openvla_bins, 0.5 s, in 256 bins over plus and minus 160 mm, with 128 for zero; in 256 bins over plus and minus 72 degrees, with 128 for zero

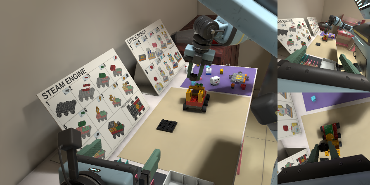R 227 -68 1031, -8 81 59, 93 27 -25, 30. L -26 109 466, 36 -25 90, 93 8 -35, 110. Base. Camera 577, -10 -88 -47

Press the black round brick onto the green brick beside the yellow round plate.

151 131 159 115 137 115 3 128 128 128 128 128 128 255 128 128 128
